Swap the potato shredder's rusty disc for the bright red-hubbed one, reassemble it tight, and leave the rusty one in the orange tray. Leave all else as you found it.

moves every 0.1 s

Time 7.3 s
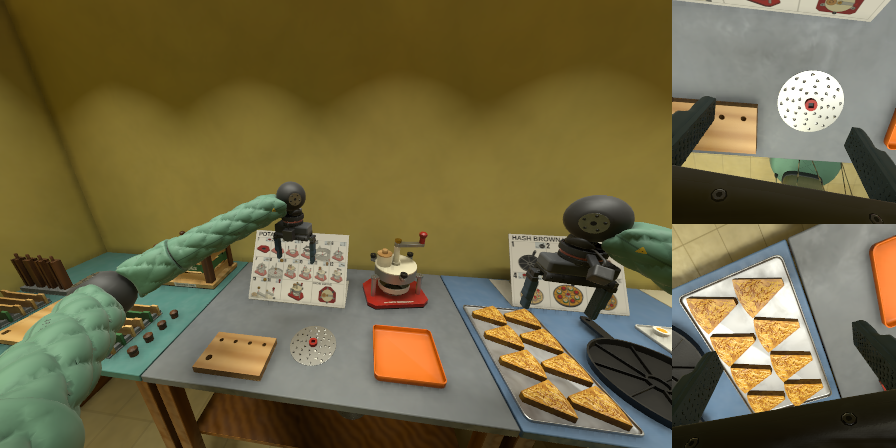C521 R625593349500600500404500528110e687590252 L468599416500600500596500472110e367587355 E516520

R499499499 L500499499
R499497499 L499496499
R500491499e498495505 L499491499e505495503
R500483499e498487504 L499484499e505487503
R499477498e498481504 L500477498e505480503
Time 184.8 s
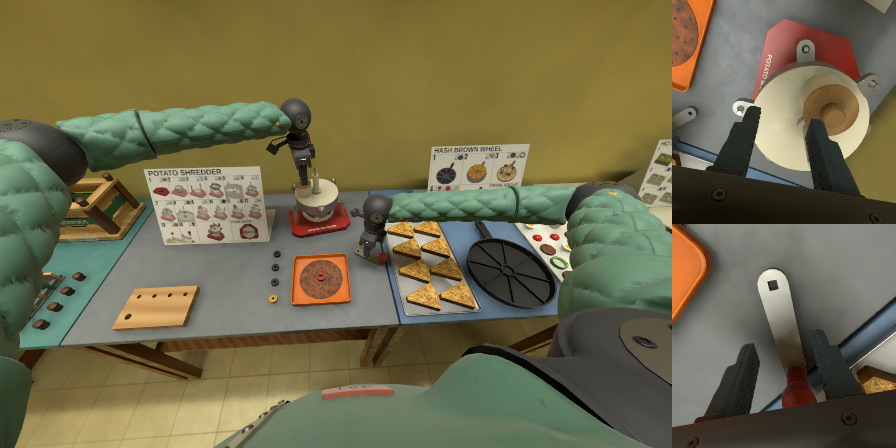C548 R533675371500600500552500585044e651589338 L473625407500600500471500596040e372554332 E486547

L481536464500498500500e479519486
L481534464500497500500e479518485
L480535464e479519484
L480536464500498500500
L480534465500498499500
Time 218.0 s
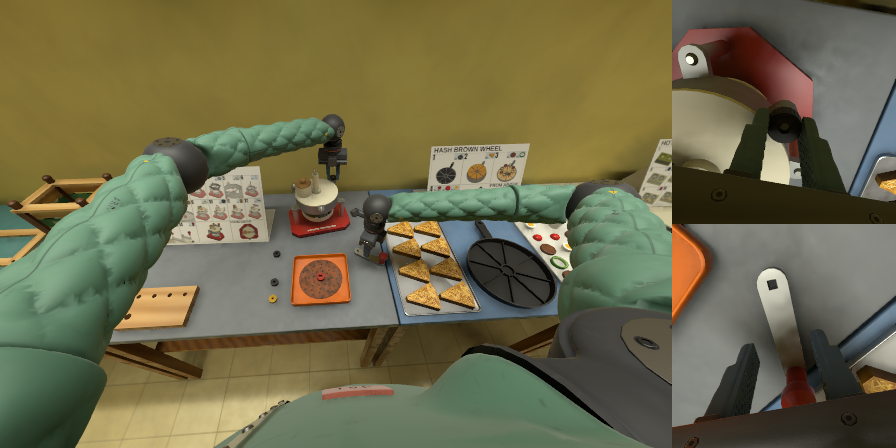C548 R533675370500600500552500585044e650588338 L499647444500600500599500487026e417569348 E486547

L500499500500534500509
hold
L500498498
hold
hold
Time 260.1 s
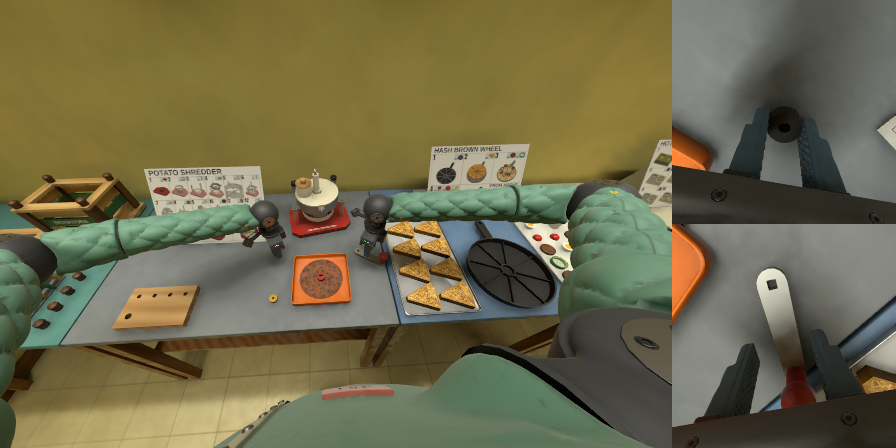C548 R534675371500600500552500585044e651588338 L446683374500600500449500586026e346593304 E486547

L507471504500484500500e505491509
L514468508500472500500
L521463511500460500500
L524459513500452500500
L526457515500448501500
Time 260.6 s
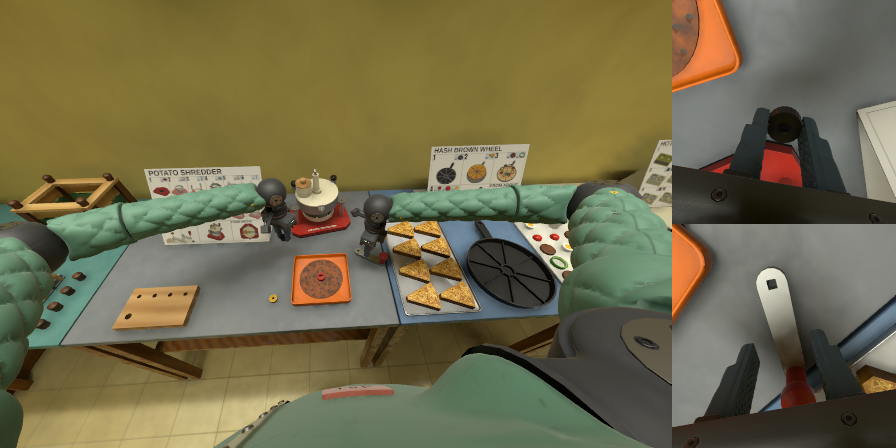C548 R534675371500600500552500585044e651588338 L455664380500600500407500536026e350590309 E486547

L526457515500447500500
L527459515500448500500e524498522
L527461516500448500500e527496524
L531464518500448500500
L535468520501447500500
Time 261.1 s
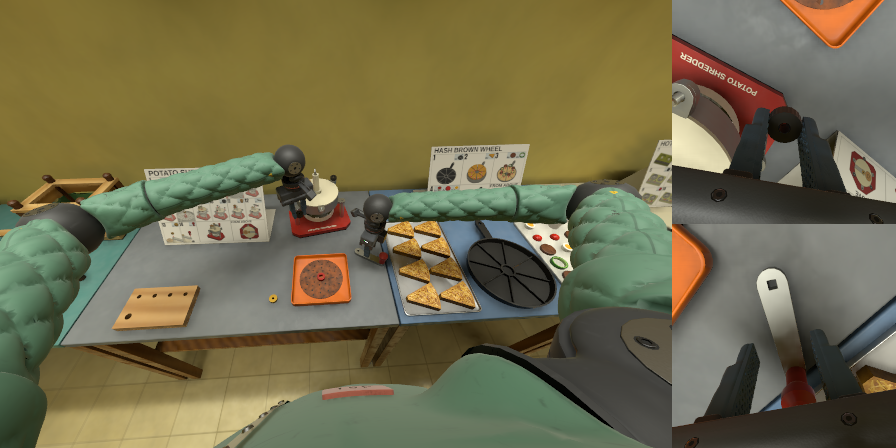C548 R534675371500600500552500585044e651588338 L472644390500600500419500441026e363589321 E486547

L536473521501448501500
L537475521500450500500
L533478518500456500500
L523485513500468500500
L513490507501480500500
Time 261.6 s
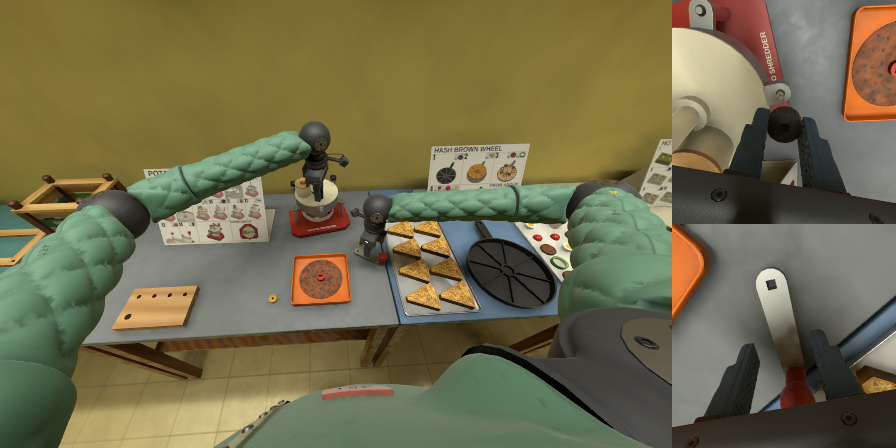C548 R533675370500600500552500585044e650588338 L487634399500600499479499402026e380590331 E486547

L504495501
hold
hold
L500500499500499500500
L500507499500496500500
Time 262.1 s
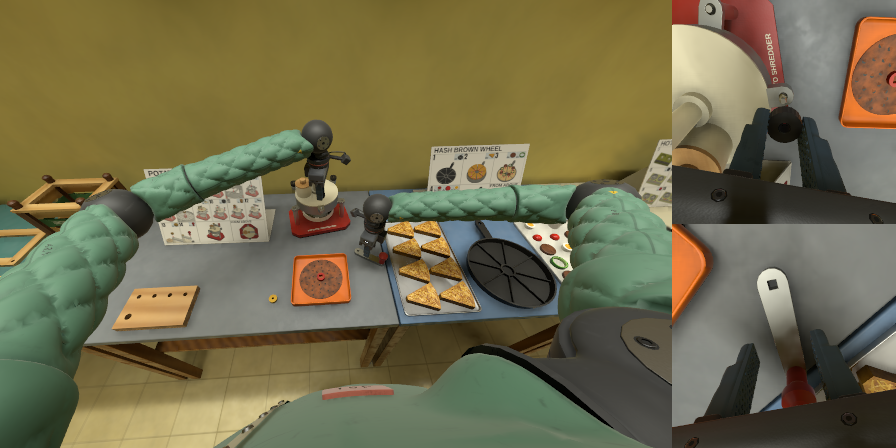C548 R533675371500600500552500585044e651588338 L489633400499600500487500401026e382590332 E486547

L499515499500493500500
L498521499500490499500
L497521499500490499500
L498517499501494500500
L499511499501497500500
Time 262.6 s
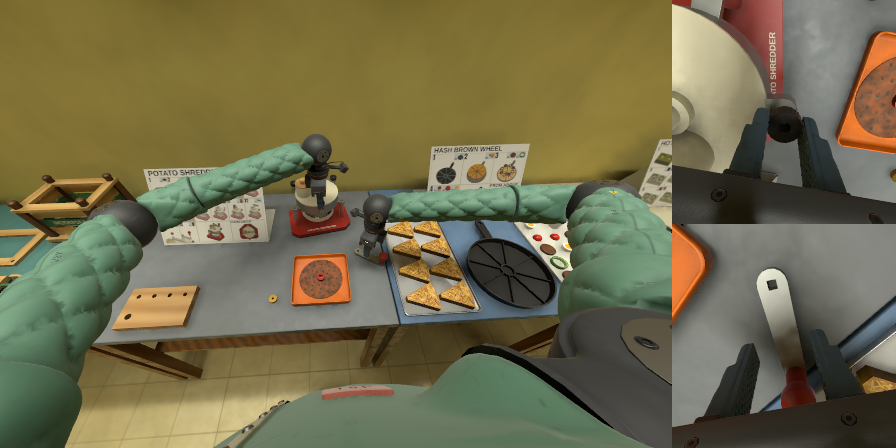C548 R533675371500600500552500585044e651588338 L488644400500600500501500400026e382596330 E486547

L500509499
L499507499
L499503499
hold
hold
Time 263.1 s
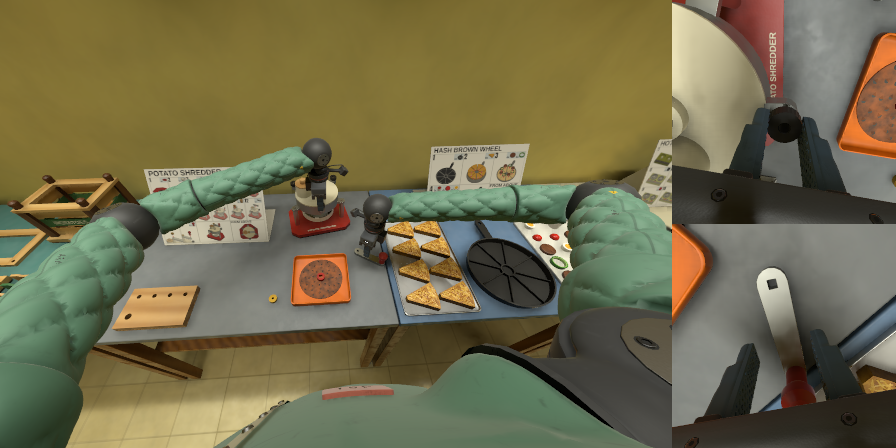C548 R533675371500600500552500585044e651588338 L488646400500600500502500400026e382597330 E486547

L500501499500524500500
L500501499500547500500
L500501499500555500500
L499501498500555500500
L499501498500556500500
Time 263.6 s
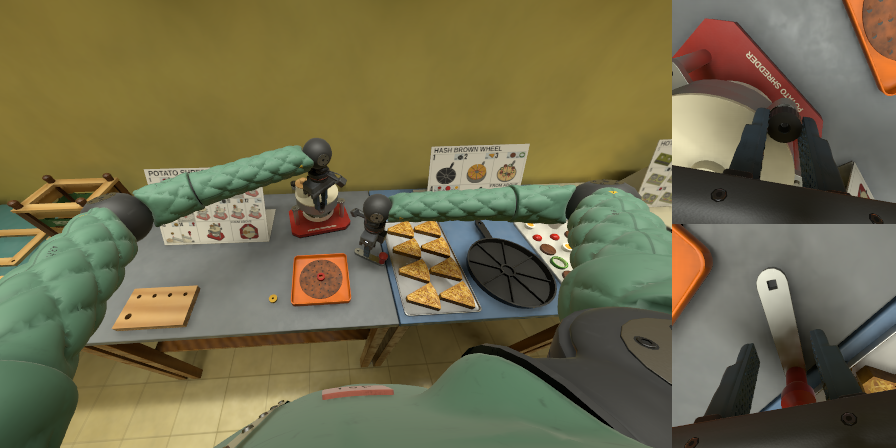C548 R533675371500600500552500585044e651588338 L488646400500600501427501432026e381591332 E486547

L499501498500556500500
L499501498499556500500
L499501498500556500500
L499501497500555500500
L498501497500556501500
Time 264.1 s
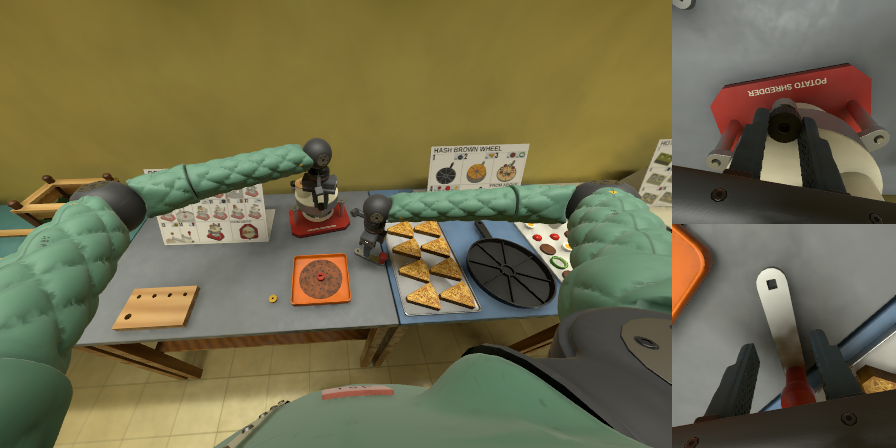C548 R533675371500600500552500585044e651588338 L488646400500600500404500527026e380585333 E486547

L498501498500555501500
L498501498499555500500
L498501498499556500500
L498501498500556500500
L497501498500555500500
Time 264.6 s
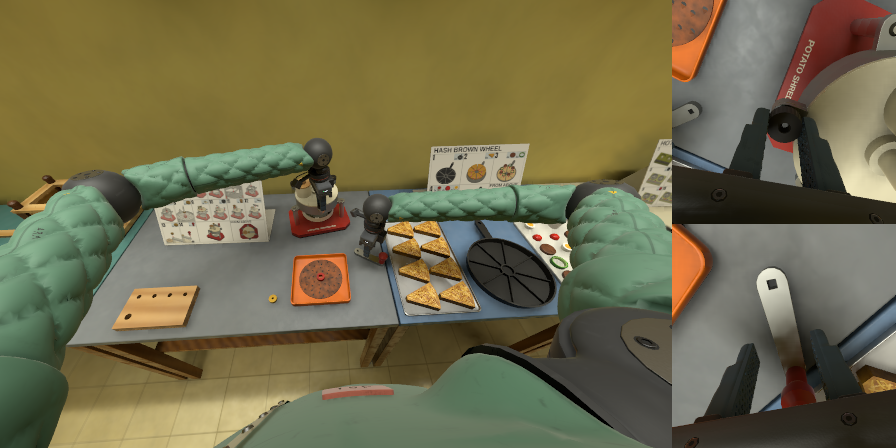C548 R533675371500600500552500585044e650588338 L489646400500600500473500596026e380579335 E486547

L497501498500555500500
L497501498501555500500
L497501498501554500500
L497501499500555500500
L497501499500556500500
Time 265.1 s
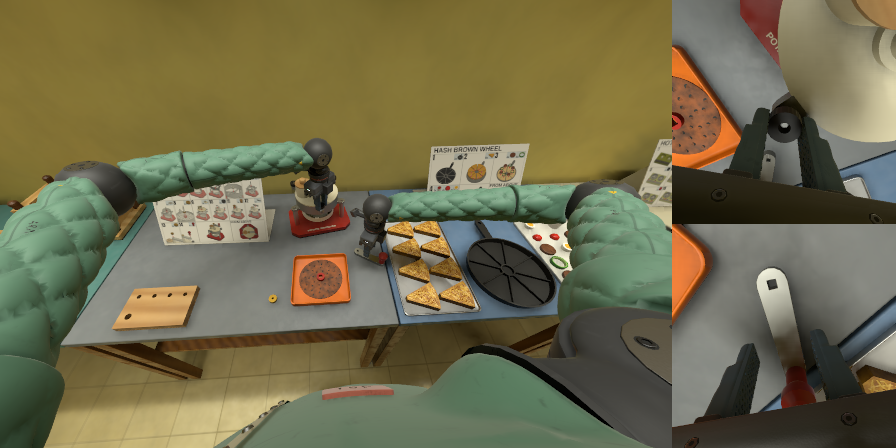C548 R533675371500600500552500585044e650588338 L488646400500600499567500574026e380574336 E486547

L497501499501556500500
L498501499501556500500
L498501500501555500500
L498501500501555500500
L498501500501554500500
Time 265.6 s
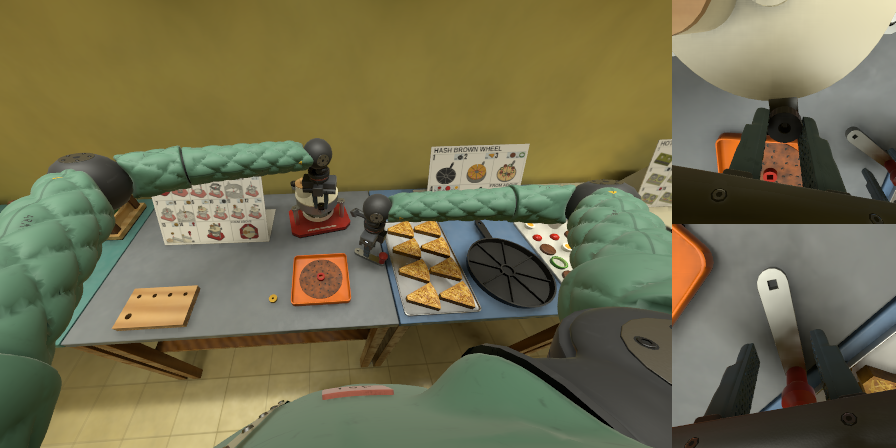C548 R533675371500600500552500585044e651588338 L488646400500600500598500481026e381570336 E486547

L498501500500554500515
L499501500500539500508
L499501500501517500500
L500499499501504500500
L499497498
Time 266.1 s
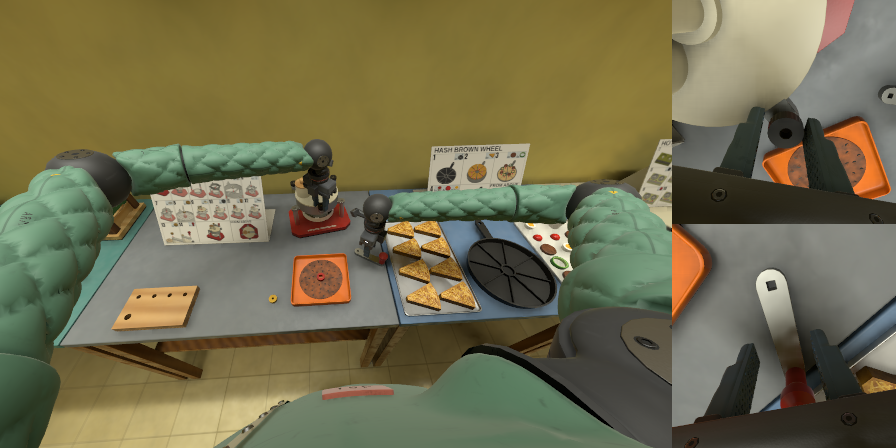C548 R533675370500600500552500585044e651588338 L488647400499600500580500440034e381569336 E486547

L499497497500484500500
L499497498500462499500e505505502
L500499499500449499500
L499499499500447500500
L499499498500446500500
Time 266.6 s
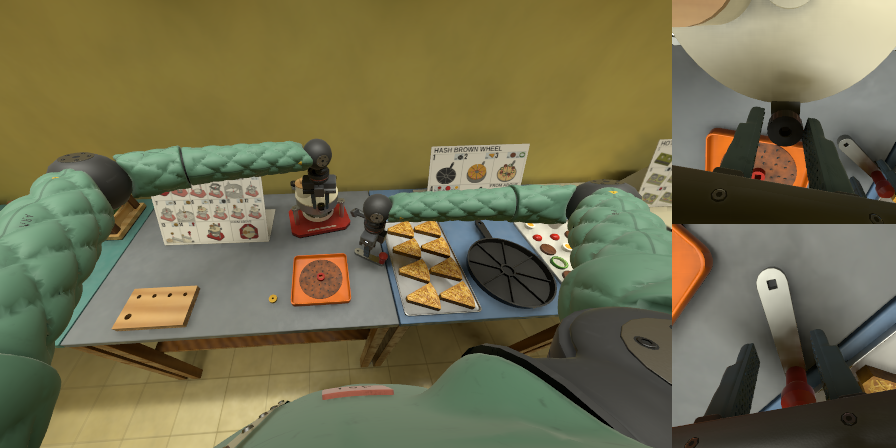C548 R533675371500600500552500585044e651588338 L488647400500600500599500513034e381570336 E486547

L499499498500445500500
L500499499500446500500
L500498499500445500500
L499498499500445500500
L499499498500446500500
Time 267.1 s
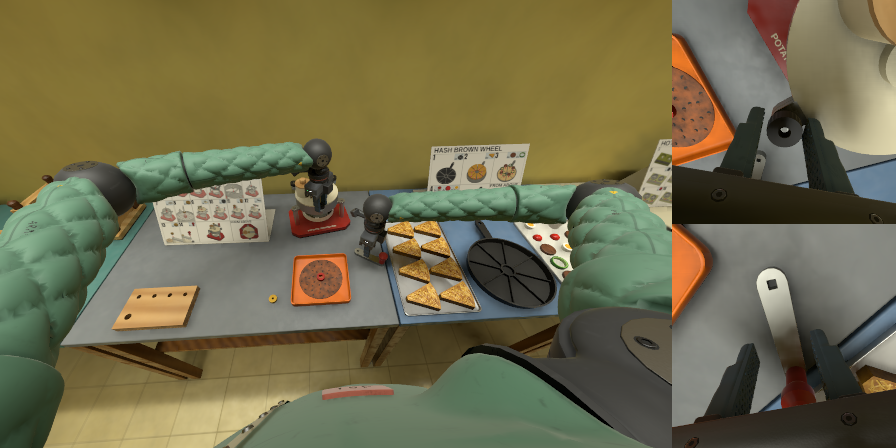C548 R533675371500600500552500585044e651588338 L488647400500600499541501591034e380574335 E486547

L499499498501446500500
L499498499501446500500
L499498499500446500500
L500498499500446500500
L500499499500446500500
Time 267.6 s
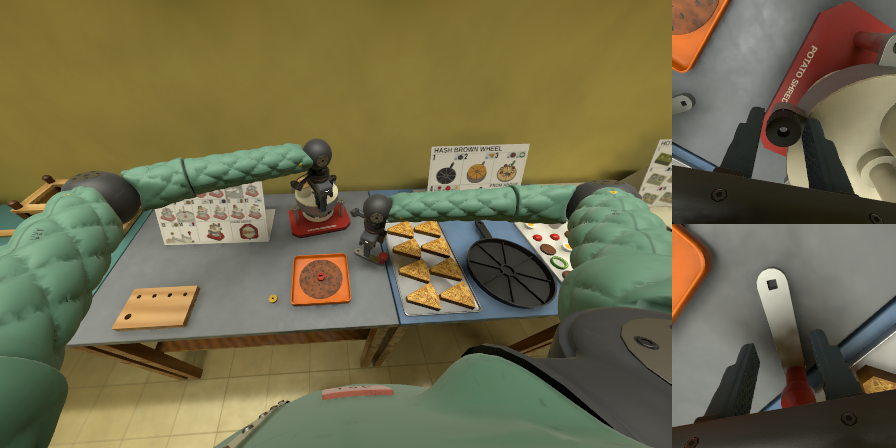C548 R533675371500600500552500585044e651588338 L488647400500600500453500588034e380579334 E486547

L499499499500445500500
L499498498500446500500
L499499498500446500500
L500499499500446500500e505510500
L499498499500445500500
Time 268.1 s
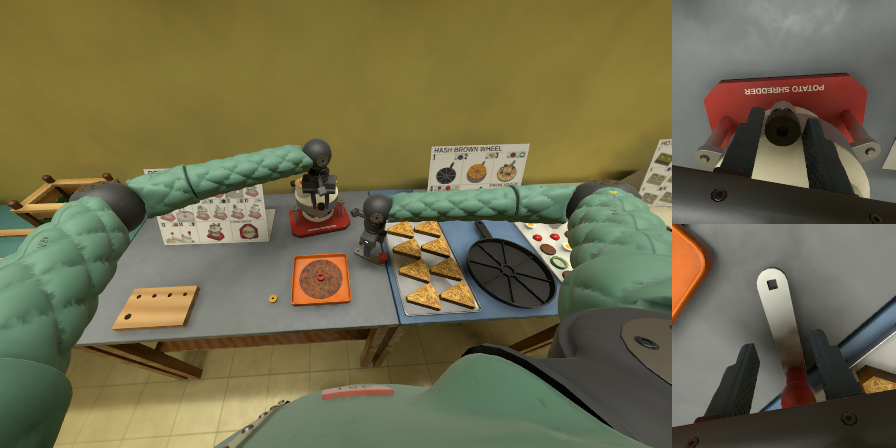C548 R533675371500600500552500585044e651588338 L488647400500600500400501505034e380585333 E486547

L499498498500446501500
L499499498500445500500
L500498499501446500500
L499498499500445500500
L500499499500445500500
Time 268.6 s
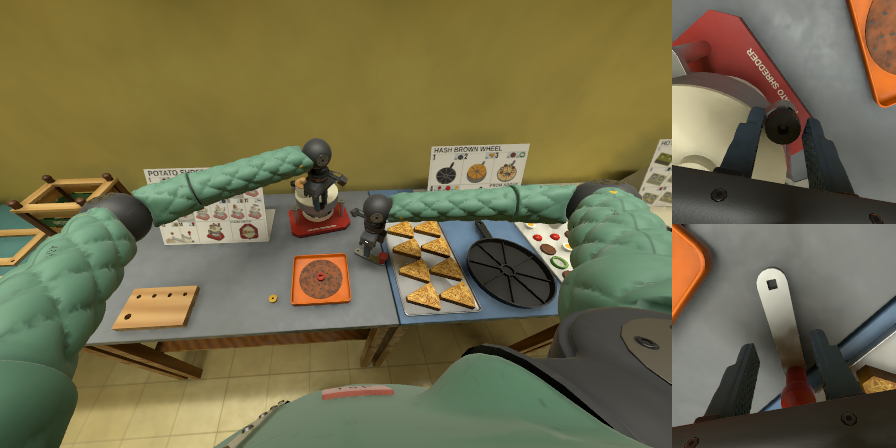C548 R533675371500600500552500585044e651588338 L488647400500600500452500412034e381591331 E486547

L499499499500445500500
L500499498500455500466
L500498498500476500500
hold
hold
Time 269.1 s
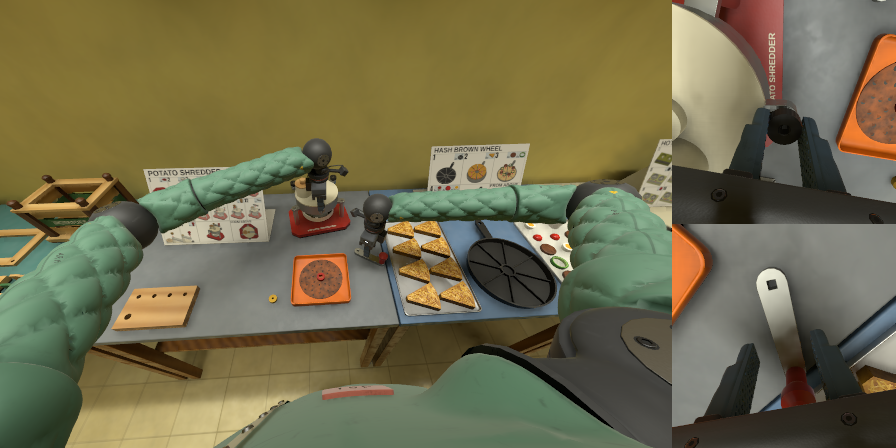C548 R533675371500600500552500585044e651588338 L488647400500600500502500400026e382596330 E486547

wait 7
L499498498
hold
hold
L499498498500524500500
L499498498500547500500
L499498498500556500500
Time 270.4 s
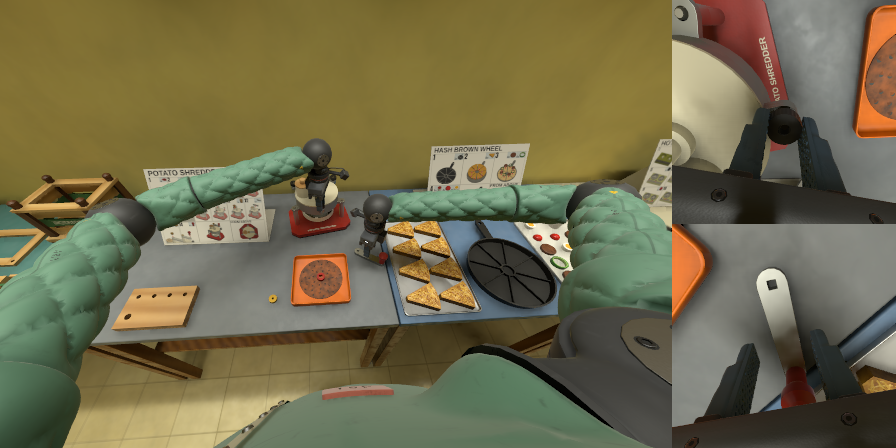C548 R533675370500600500552500585044e651588338 L488647400500600500468500405026e382594331 E486547

L499498498500555500500
L499498498500556500500
L499498498500556500500
L499498497500554500500
L499498497500555500500
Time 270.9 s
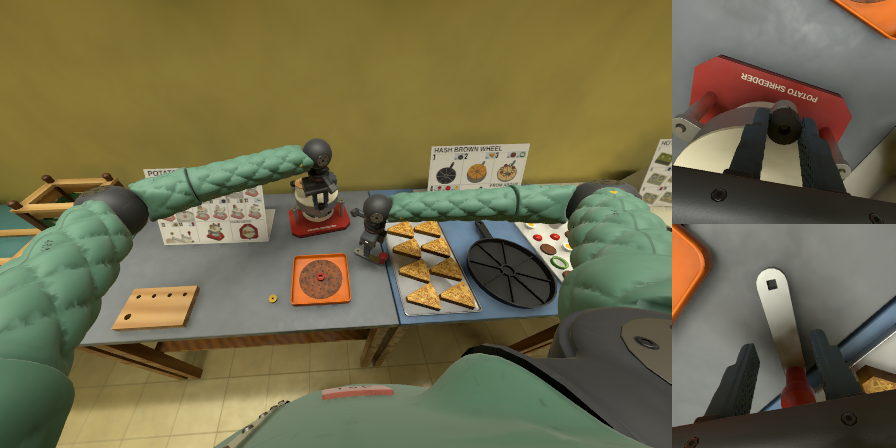C548 R533675370500600500552500585044e651588338 L488647400500600500403500477026e381587332 E486547

L498498497500556500500
L498498497500556500500
L498498497500556500500
L498498497500555500500
L498498497500556500500
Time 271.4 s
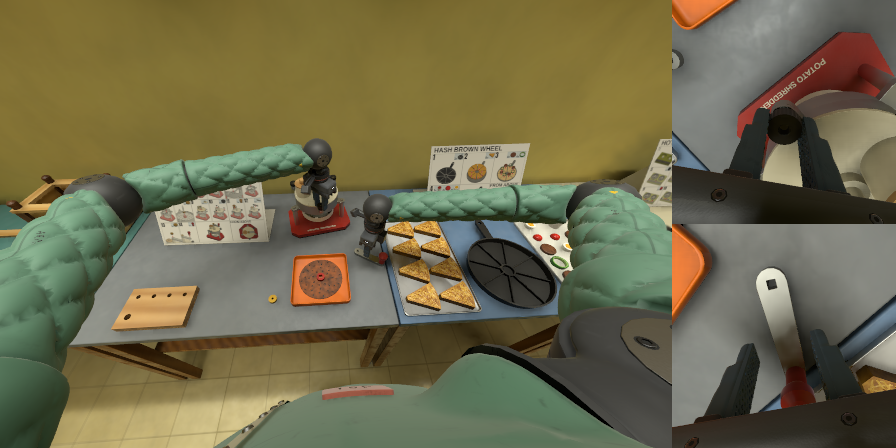C548 R533675370500600500552500585044e651588338 L488647400500600500422500563026e380580334 E486547

L498498498500556500500
L498498498500555500500
L497498498500555500500
L497498498500556500500
L497498498500555500500
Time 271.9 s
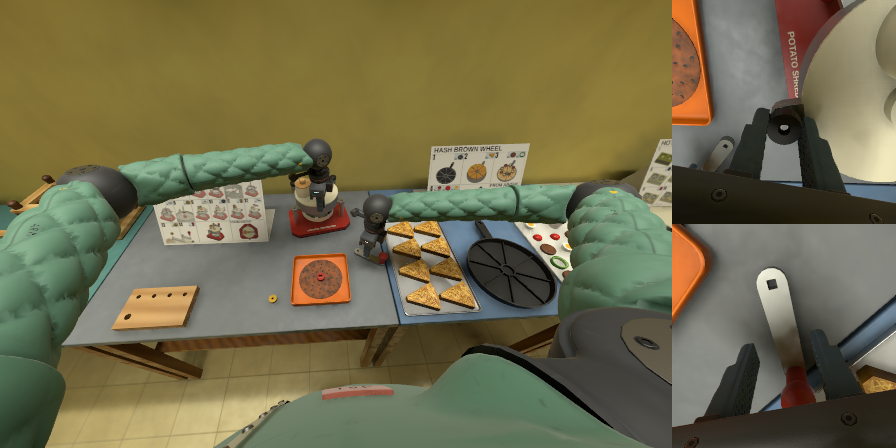C548 R533675370500600500552500585044e650588338 L488647400500600500523500597026e380576335 E486547

L497498498500555500500
L497498499500555500500
L498498499500555500500
L498498499500555500500
L498498499500556500500
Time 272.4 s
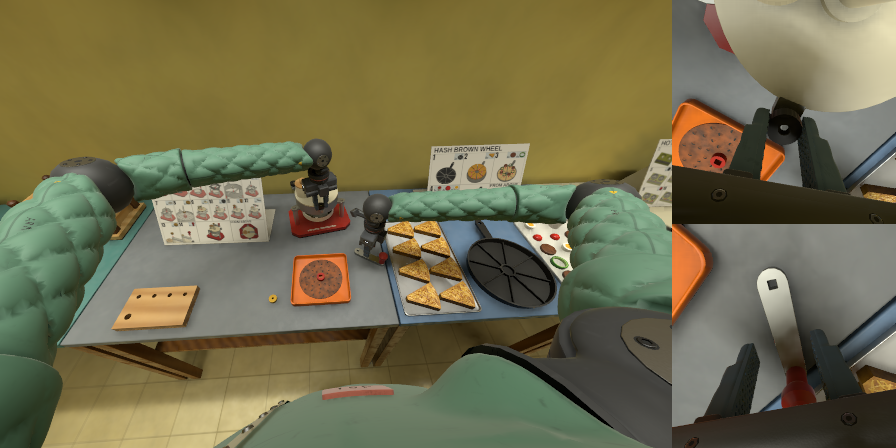C548 R533675370500600500552500585044e651588338 L488647400500600500591500541026e380572336 E486547

L498498499500555500500
L498498499501554500500e506493504
L498498499501554500515
L499498499500539500508
L499498499500516500500
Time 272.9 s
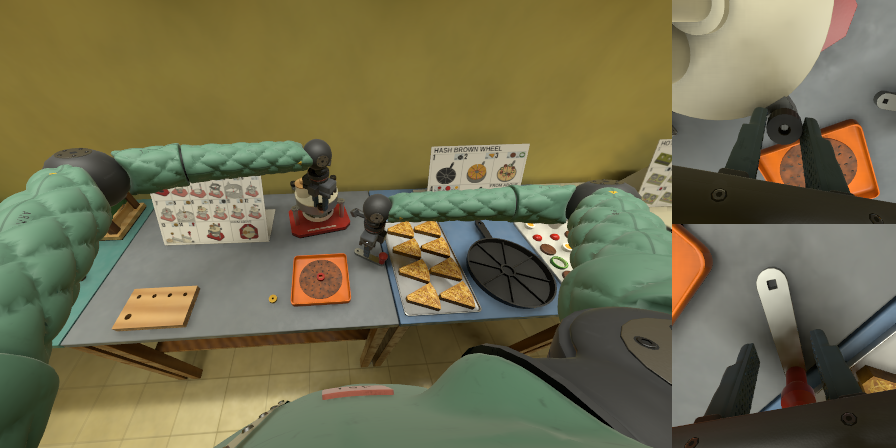C548 R533675371500600500552500585044e651588338 L488647400500600499582500443040e381568336 E486547

hold
hold
hold
hold
L499498499500484500500
L499498499500462500500
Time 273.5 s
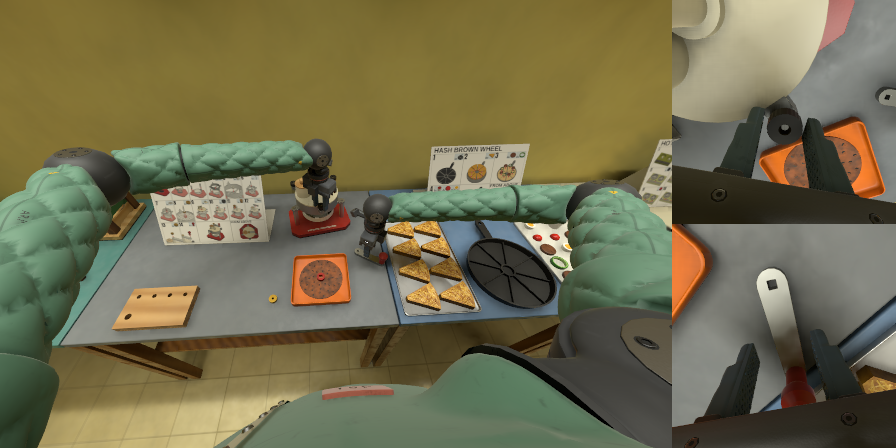C548 R533675371500600500552500585044e651588338 L488647400500600500586500448034e381568336 E486547

L499499498500450500500
L500499498500446500500
L499498499500445500500
L499498499500445500500
L499499498501445500500
